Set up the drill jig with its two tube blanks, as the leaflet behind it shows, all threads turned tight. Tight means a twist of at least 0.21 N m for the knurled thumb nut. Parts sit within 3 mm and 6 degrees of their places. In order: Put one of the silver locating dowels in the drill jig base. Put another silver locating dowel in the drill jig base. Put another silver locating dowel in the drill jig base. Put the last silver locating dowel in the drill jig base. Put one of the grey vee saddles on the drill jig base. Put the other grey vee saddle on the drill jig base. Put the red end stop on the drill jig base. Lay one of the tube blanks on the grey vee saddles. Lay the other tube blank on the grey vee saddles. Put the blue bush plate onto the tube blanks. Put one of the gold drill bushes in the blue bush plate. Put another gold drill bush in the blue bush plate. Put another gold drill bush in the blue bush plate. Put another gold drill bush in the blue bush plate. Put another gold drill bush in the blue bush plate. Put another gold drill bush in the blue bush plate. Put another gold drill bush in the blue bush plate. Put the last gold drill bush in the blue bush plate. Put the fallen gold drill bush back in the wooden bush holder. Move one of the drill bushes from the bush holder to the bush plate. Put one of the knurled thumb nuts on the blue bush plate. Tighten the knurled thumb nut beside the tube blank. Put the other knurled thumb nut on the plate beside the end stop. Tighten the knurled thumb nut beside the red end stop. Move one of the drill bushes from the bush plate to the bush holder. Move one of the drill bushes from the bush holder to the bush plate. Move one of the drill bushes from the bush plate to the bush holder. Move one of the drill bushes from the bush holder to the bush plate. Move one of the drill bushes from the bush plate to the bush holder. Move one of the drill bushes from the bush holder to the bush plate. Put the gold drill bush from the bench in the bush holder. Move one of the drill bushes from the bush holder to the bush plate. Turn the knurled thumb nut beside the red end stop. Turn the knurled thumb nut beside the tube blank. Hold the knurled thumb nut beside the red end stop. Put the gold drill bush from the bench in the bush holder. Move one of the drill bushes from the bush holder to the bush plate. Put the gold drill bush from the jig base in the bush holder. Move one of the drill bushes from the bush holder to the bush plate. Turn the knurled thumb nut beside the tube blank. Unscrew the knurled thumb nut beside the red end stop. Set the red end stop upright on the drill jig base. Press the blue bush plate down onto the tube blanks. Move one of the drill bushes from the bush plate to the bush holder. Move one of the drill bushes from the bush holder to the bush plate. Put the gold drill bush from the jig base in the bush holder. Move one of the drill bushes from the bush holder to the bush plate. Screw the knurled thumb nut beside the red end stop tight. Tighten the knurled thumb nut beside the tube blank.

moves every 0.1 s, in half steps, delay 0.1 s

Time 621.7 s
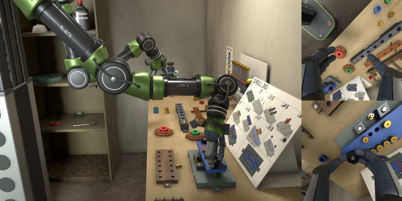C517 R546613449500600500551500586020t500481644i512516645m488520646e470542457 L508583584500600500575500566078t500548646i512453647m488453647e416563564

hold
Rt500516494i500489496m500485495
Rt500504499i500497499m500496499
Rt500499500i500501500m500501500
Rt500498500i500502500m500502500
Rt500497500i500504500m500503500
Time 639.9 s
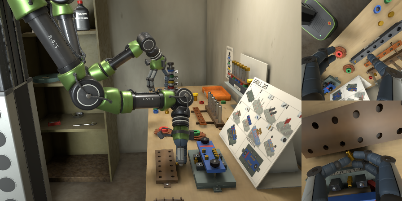C517 R523630476500600500514500599003t500489629i512511631m488506630e446556465 L508583585500600500575500566078t500548646i512453647m488453647e416563564

hold
R499498498
hold
R497496499
R494486496
R484472494
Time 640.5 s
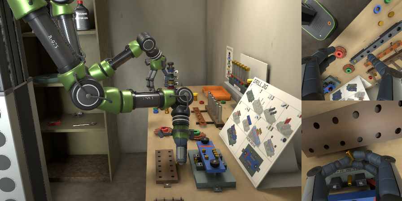C517 R523630476500600500514500599003t500489629i512511631m488506630e446556465 L508584585500600500575500566078t500548646i512453647m488453647e416563564

R459464484
R439462474502502499500
R448470474505518491500
R477478480509536482500
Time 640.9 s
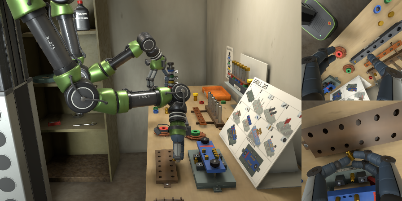C517 R519625475501600500514500599003t500489629i512511631m488506630e440558463 L508584585500600500575500566078t500548646i512453647m488453647e416563564

R513486490516558473500
R538492496520570468500
R547494496524578467500
R546494494528582469500
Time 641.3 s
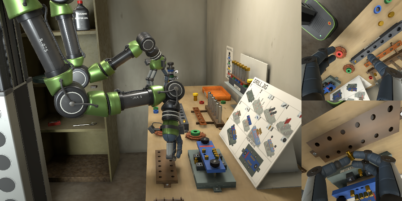C517 R518623473513599505537490592003t500489629i512511631m488506630e435560460 L508583584500600500575500566078t500548646i512453647m488453647e416563564

R538492491529584473500
R529490491531584477500
R521490488531586481500
R514490487531586486500
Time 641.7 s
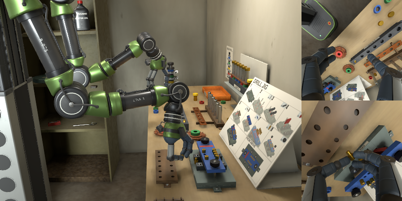C517 R525622472531594509569470566003t500489629i512511631m488506630e435560458 L508583585500600500575500566078t500548646i512453647m488453647e416563564

R508490483531588490500
R500490480531588494500
R492490477533588500500
R484488476532588503500
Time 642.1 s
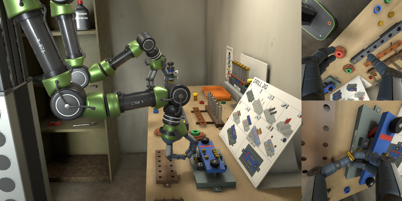C517 R527620470542591507588458523003t500489629i512511631m488506630e434560456 L508584584500600500575500566078t500548646i512453647m488453647e416563564

R477486475532588507500
R469486472530586512500
R461488470530586517500
R453488467527586520500
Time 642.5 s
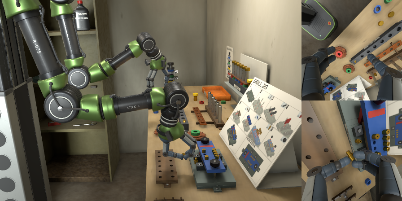C517 R525619466542591502588460474003t500489629i512511631m488506630e430561454 L508583584500600500575500566078t500548646i512453647m488453647e416563564

R445492464527586525500
R439494460524586528500
R429500458522584534500
R420506458518582538500
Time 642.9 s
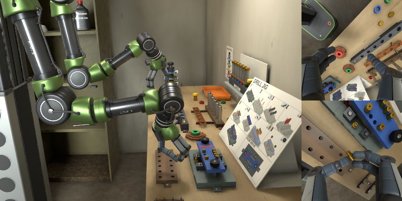C517 R517617461531595499570477432003t500489629i512511631m488506630e426562452 L508583584500600500575500566078t500548646i512453647m488453647e416563564

R414514463516580543500
R413520470512580543500
R432526479510582535500
R456530487506586522500
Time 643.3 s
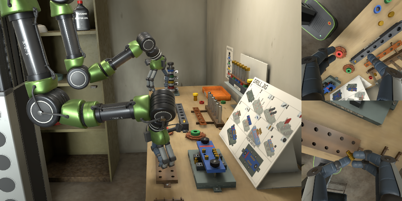C517 R504619455510599499537496407003t500489629i512511631m488506630e420563451 L508583584500600500575500566078t500548646i512453647m488453647e416563564

R481530493504588509500
R491530495502586504500
R498526496500578500500
R499524498500566500500
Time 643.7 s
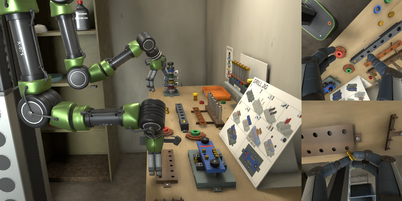C517 R499624453500600500492500400003t500489629i512511631m488506630e413563452 L508583584500600500575500566078t500548646i512453647m488453647e416563564

R500526500500546500500
R498530501499528498500
R498524501
hold
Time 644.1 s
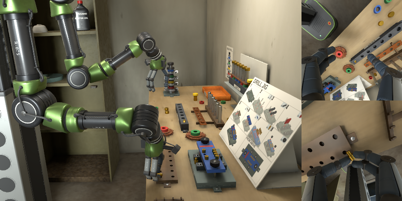C517 R499628453500600500463500407003t500489629i512511631m488506630e409563453 L508583584500600500575500566078t500548646i512453647m488453647e416563564

hold
R497502499
hold
hold
Rt500502499i500497499
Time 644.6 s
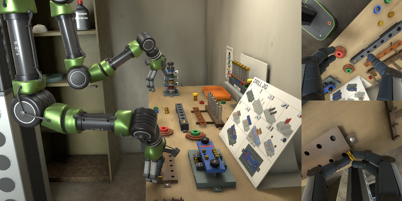C517 R499630453500600500461500408003t500489629i512511631m488506630e408563453 L508583584500600500575500566078t500548646i512453647m488453647e416563564

Rt500501500i500499500
Rt500499500i500501500m500501500
Rt500497500i500502500m500503500
Rt500496500i500503499m500504500
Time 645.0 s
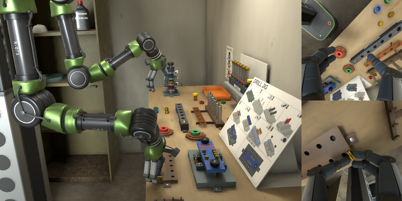C517 R499630453500600500461500408004t500488629i512512631m488507630e408563453 L508583584500600500575500566078t500548646i512453647m488453647e416563564

Rt500495500i500504499m500505500
Rt500492501i500506500m500509501
Rt500491501i500504500m500508501
Rt500492502
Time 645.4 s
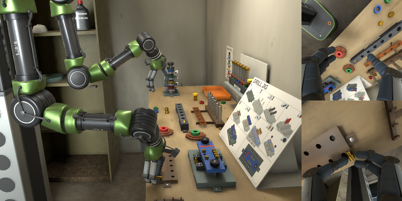C517 R499630453500600500461500408016t500482628i512517631m488514630e408563453 L508583584500600500575500566078t500548646i512453647m488453647e416563564

Rt500494501m500503500
Rt500496502
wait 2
R498500501
Rt500499502
R498492501
R498486501
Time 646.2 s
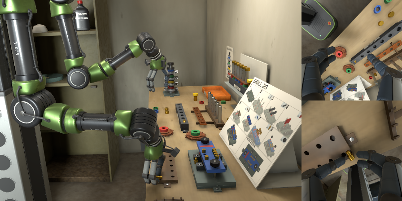C517 R499630453501600500461500408024t500478629i512519631m488518630e408563453 L508583584500600500575500566078t500548646i512453647m488453647e416563564

R498478501
R500474500t500503499
R498472501
R497474499
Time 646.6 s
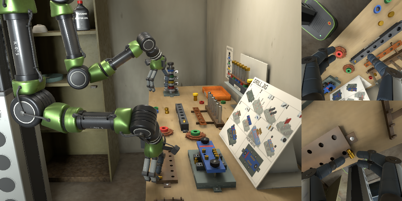C517 R499627453500600500461500408024t500477631i512519631m488518630e408563453 L508583584500600500575500566078t500548646i512453647m488453647e416563564

R497480499
hold
R500494500
R500496500
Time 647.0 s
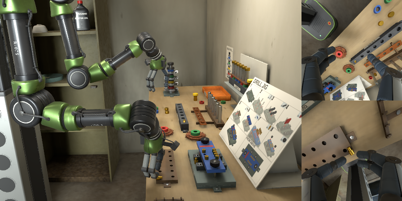C517 R499624453500600500461500408022t500480630i512519631m488518630e407563453 L508583584500600500575500566078t500548646i512453647m488453647e416563564

hold
hold
hold
Rt500494506i500506506m500507506
Rt500477515i500523515m500523515
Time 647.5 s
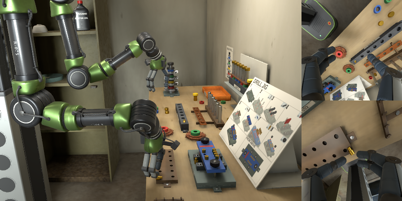C517 R499624453500600500461500408022t500479630i512519631m488519631e407563453 L508583584500600500575500566078t500548646i512453647m488453647e416563564

Rt500458516i500543516m500542516
Rt500457509i500546508m500546509
Ri500532501
Rt500484498m500516498
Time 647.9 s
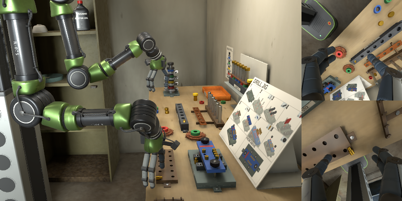C517 R499624453500600500461500408112t500435647i512565648m488565648e407563453 L508583584500600500575500566078t500548646i512453647m488453647e416563564

Ri500505499
hold
R497498499501498502500t500504500i500496500m500496500
R498490501501484506500t500512500i500488500m500488500
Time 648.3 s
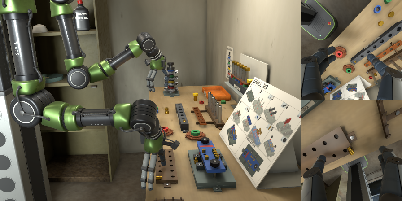C517 R499624453500600500461500408126t500425645i512573647m488574647e407563453 L508583584500600500575500566078t500548646i512453647m488453647e416563564

R500482500500468513500t500512500i500489500
R503472501497448521500t500511499i500490499m500490499
R505466502493436528500t500511499i500490499m500489499
R518464505487432524500t500511500i500489500m500489500
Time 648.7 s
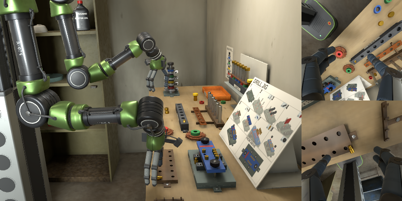C517 R499621453494600499478497403102t500440646i512559647m488559647e412563452 L508583584500600500575500566078t500548646i512453647m488453647e416563564

R537464507483434515500t500512500i500488500m500488500
R568468517476434500500t500513500i500488500m500487500
R593472525469430486500t500512500i500488500m500488500
R600474530463426478500t500512500i500488500m500488500
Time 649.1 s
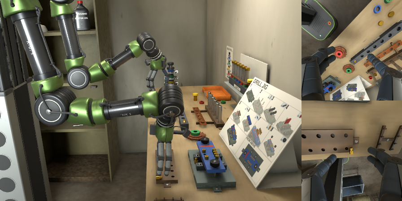C517 R506616454489598485514487402072t500455645i512545647m488544646e426562451 L508583584500600500575500566078t500548646i512453647m488453647e416563564

R592474532456422472500t500512500i500488500m500488500
R577472528453422471500t500512500i500488500m500488500
R562468524450420473500t500512500i500488500m500488500
R548464517449420476500t500512500i500488500m500488500
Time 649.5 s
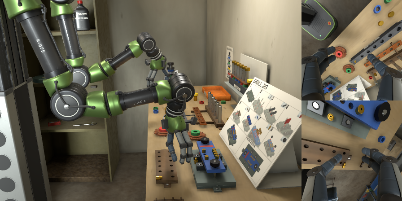C517 R521613457513592464547462421044t500470646i512531647m488530647e435560454 L508584584500600500575500566078t500548646i512453647m488453647e416563564

R537458513446420479500t500508500m500492500
R527454510445422482500t500504499i500497499m500497499
R517450508443424487500t500503500i500497500m500497500
R503452505441426492500t500502500i500499500m500499500
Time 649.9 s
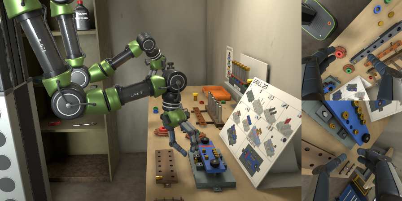C517 R528606459541577451568438460025t500479645i512521646m488521646e434560458 L508583585500600500575500566078t500548646i512453647m488453647e416563564

R486460504441428497500t500504499i500496500m500497500
R459482502439432507500t500501500i500499500m500500501
R430504497435434513500t500503499i500498499m500497499
R399524488432440521500t500499501i500499500m500498500
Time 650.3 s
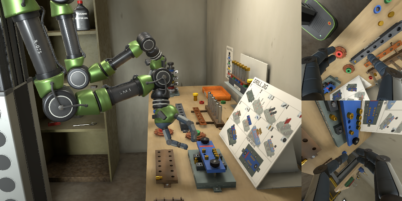C517 R526601460561561449574433508020t500482645i512519646m488520647e426562458 L508584585500600500575500566078t500548646i512453647m488453647e416563564

R376538477431444523500t500502500i500498500
R366544459434450520500t500504499i500497499m500497499
R370548449440452513500t500499500i500499500m500499500
R403550453452444496500
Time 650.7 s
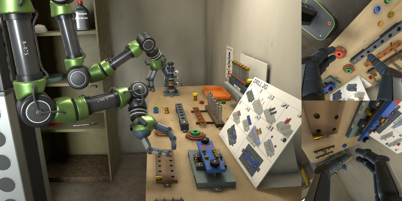C517 R508606457570550449571452551015t500485644i512516646m488517646e410563452 L508583585500600500575500566078t500548646i512453647m488453647e416563564

R442550466464432479500t500497501i500501501m500501501
R473548480477422469500
R486546489486420467500
R490542494492426468500
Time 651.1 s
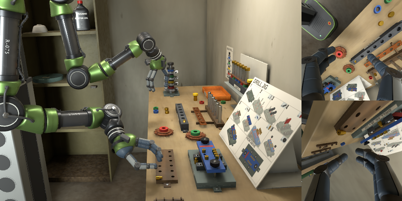C517 R499613451589534468544461581019t500482645i512517647m488518647e392560439 L508583584500600500575500566078t500548646i512453647m488453647e416563564

R492538497496436473500
R493532499499450478500
R494530501501462484500
R496522500
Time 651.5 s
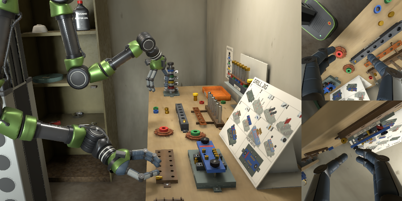C517 R499619451598520499509460591019t500481645i512517647m488518647e379556437 L508583584500600500575500566078t500548646i512453647m488453647e416563564

hold
hold
R497502499
hold
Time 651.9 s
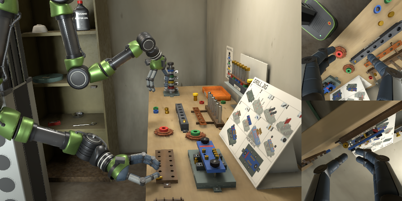C517 R499621452598517506502459591019t500481645i512517647m488518647e377556440 L508583584500600500575500566078t500548646i512453647m488453647e416563564

hold
R498508501500498500500
R497520499
R499528498
R499530498500498500500
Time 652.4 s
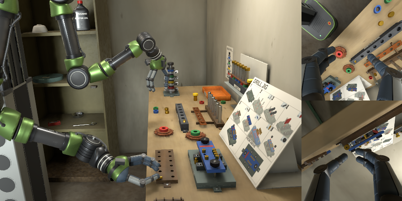C517 R498623452598517507501459591019t500481645i512517647m488518647e377556440 L508583584500600500575500566078t500548646i512453647m488453647e416563564

R499526498
R498518501
R497510499
hold
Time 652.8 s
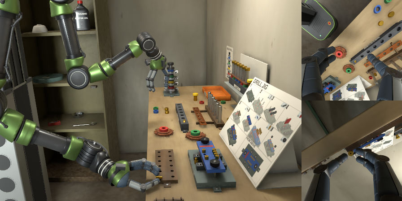C517 R498626451598517508500459591019t500481645i512517647m488518647e379557441 L508583584500600500575500566078t500548646i512453647m488453647e416563564

hold
hold
Rt500504500i500496500m500495500
Rt500505500i500495500
Rt500505500i500495500m500494500
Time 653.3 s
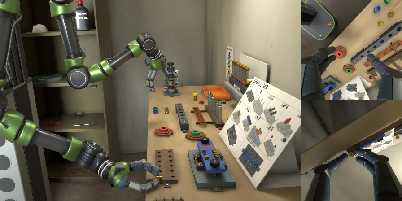C517 R498627451598517508500459591015t500483645i512516647m488515647e379557442 L508583584500600500575500566078t500548646i512453647m488453647e416563564

Rt500505500i500495500m500494500
Rt500505500i500494500m500494500
Rt500505500i500494500m500494500
Rt500501499i500497498m500499499
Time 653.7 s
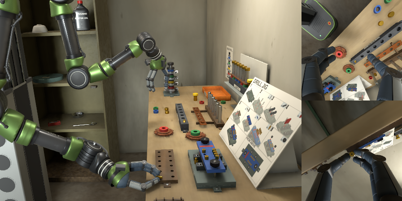C517 R498627451598517508500459591005t500488646i512513648m488509647e379557442 L508583584500600500575500566078t500548646i512453647m488453647e416563564

Rt500504498i500494497m500498498
Rt500507496i500492496m500496497
hold
Rt500505498m500498499
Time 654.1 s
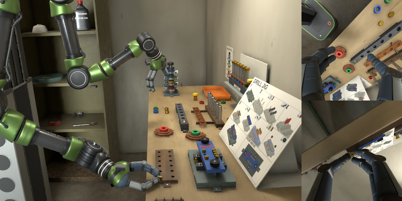C517 R498627451598517508500459591002t500490645i512513647m488505645e379557442 L508583584500600500575500566078t500548646i512453647m488453647e416563564

Rt500502500i500493498m500501501
Rt500501500i500494498m500502501
Rm500502501
hold
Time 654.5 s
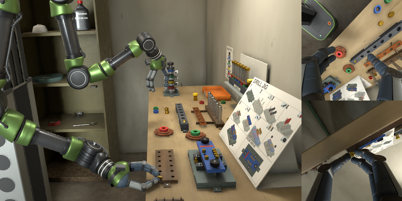C517 R498627451598517508500459591002t500490645i512513647m488505645e379557442 L508583584500600500575500566078t500548646i512453647m488453647e416563564

hold
R498488501
R498478501
R498476501
hold
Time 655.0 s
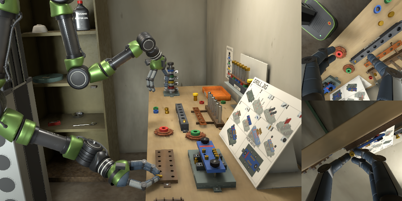C517 R498625451598517508500459591003t500489645i512513647m488506645e379557441 L508583584500600500575500566078t500548646i512453647m488453647e416563564

hold
hold
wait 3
Rm500503500
hold
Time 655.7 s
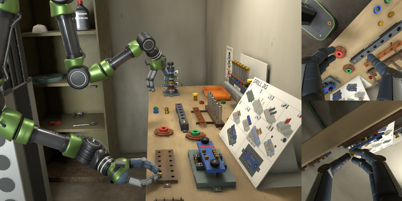C517 R498624451598517508500459591003t500489645i512513647m488506645e377556441 L508583584500600500575500566078t500548646i512453647m488453647e416563564

hold
Rm500503500
hold
Rm500503499
Rm500503500
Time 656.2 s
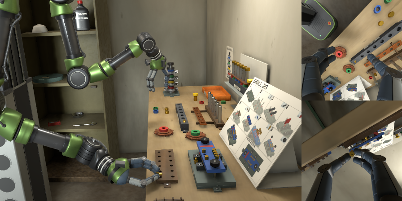C517 R498624451598517508500459591005t500489645i512513647m488510645e377556441 L508583584500600500575500566078t500548646i512453647m488453647e416563564

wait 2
Rm500504501
hold
Rm500504500
Rm500504500
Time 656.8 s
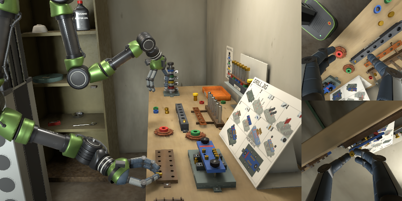C517 R498624451598517508500459591007t500489645i512513647m488515646e378556441 L508583584500600500575500566078t500548646i512453647m488453647e416563564

Rm500504500
Rm500505501
Rm500505501
hold
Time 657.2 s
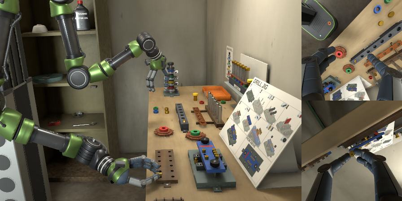C517 R498624451598517508500459591010t500489645i512513647m488520646e378556441 L508583584500600500575500566078t500548646i512453647m488453647e416563564

hold
Rm500504500
Rm500504500
Rm500504500
Rm500504500
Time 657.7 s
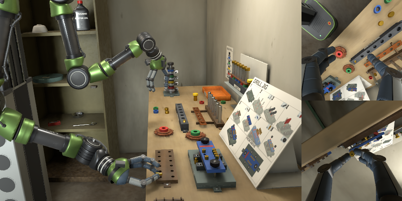C517 R498624451598517508500459591013t500489645i512513647m488525646e378556441 L508583584500600500575500566078t500548646i512453647m488453647e416563564

Rm500504500
Rm500504500
hold
hold
hold
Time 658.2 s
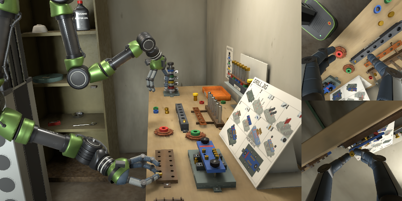C517 R498624451598517508500459591015t500489645i512513647m488530647e378556441 L508583584500600500575500566078t500548646i512453647m488453647e416563564

R505474502
R515450504498498501500
R539428513499492507500
R558424519498484514500
R560438518498474523500
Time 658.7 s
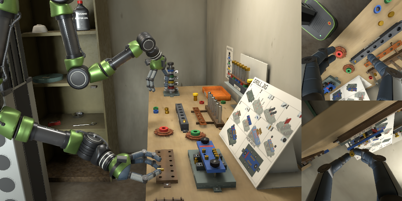C517 R501619452598518508500459591015t500489645i512513647m488531647e376556441 L508583584500600500575500566078t500548646i512453647m488453647e416563564

R553454515497464530500
R542466509496458533500
R539470508492454535500
R537474507490452536500
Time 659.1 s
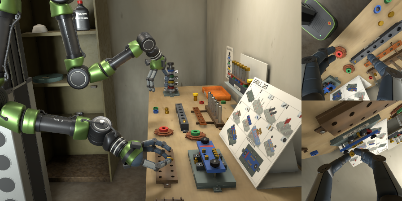C517 R509611455592533523492459591015t500489645i512513647m488531647e376556448 L508583584500600500575500566078t500548646i512453647m488453647e416563564

R537478509487450537500
R541478512482444542500
R548478517477436546500
R553478519471428551500
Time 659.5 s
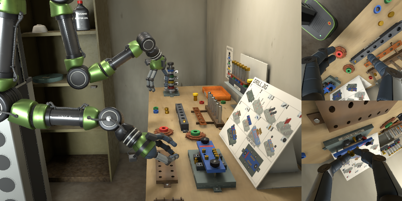C517 R515608456576551541477461589015t500489645i512513647m488531647e384559454 L508583584500600500575500566078t500548646i512453647m488453647e416563564

R559478521467424551500
R559480521461424549500
R559482521457426545500
R557484522453426540500
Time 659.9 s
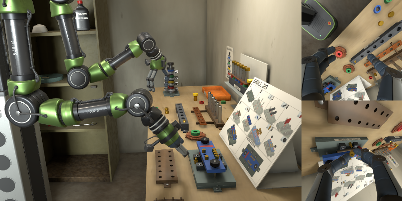C517 R523606459540574553454466582015t500489645i512513647m488531647e407563453 L508583584500600500575500566078t500548646i512453647m488453647e416563564

R559486521449426537500
R558488524446426532500
R558492526444428526500
R557496526443430520500
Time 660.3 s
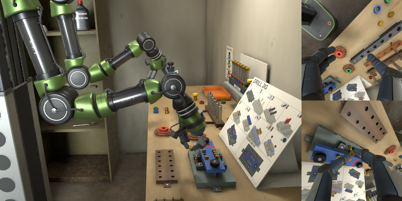C517 R532605462504591540431474567015t500489645i512513647m488531647e432561452 L508583584500600500575500566078t500548646i512453647m488453647e416563564

R554500525443432516500
R546506523448436511500
R538512520452444507500
R524518513464458504500
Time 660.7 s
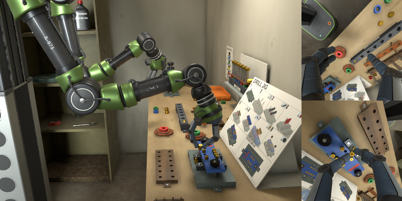C517 R540605465484598509412482544015t500489645i512513647m488531647e448556457 L508583584500600500575500566078t500548646i512453647m488453647e416563564

R513522509476470500500
R504518503487484500500
R500510500493492499500
R499504498
